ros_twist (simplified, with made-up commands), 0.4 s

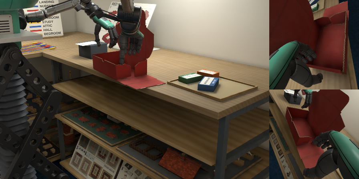R 346 -201 948, 3 26 -97, 79 59 18, 73, tips 15 3 124, 21 91 125, 4 91 125, -12 91 121, -27 89 109. L 484 110 931, -2 3 -100, -44 90 4, 45, tips 15 -17 124, 21 -77 125, 4 -77 125, -13 -77 122, -27 -80 109. Base. Camera -379 -1084 1205, 62 71 -32, 75 -66 -1

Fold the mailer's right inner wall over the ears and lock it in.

right_twist: {linear: {x: -0.050, y: -0.014, z: -0.062}, angular: {x: -0.08, y: -0.14, z: 0.23}}
right_gripper: {position: 0.073}
right_thumb: {thumb_x: 0.000, thumb_y: 0.000, thumb_z: 0.000}
right_index: {index_x: 0.000, index_y: 0.000, index_z: 0.000}
right_middle: {middle_x: 0.000, middle_y: 0.000, middle_z: 0.000}
right_ring: {ring_x: 0.000, ring_y: 0.000, ring_z: 0.000}
right_little: {little_x: 0.000, little_y: 0.000, little_z: 0.000}
left_twist: {linear: {x: 0.028, y: -0.092, z: -0.010}, angular: {x: -0.07, y: -0.03, z: -0.94}}
left_gripper: {position: 0.054}
left_thumb: {thumb_x: 0.000, thumb_y: 0.009, thumb_z: 0.000}
left_index: {index_x: 0.000, index_y: -0.007, index_z: 0.000}
left_middle: {middle_x: 0.000, middle_y: -0.006, middle_z: 0.000}
left_ring: {ring_x: 0.000, ring_y: -0.006, ring_z: 0.000}
left_little: {little_x: 0.000, little_y: -0.007, little_z: 0.000}
cmd_vel: {linear: {x: 0.000, y: 0.000}, angular: {z: 0.000}}
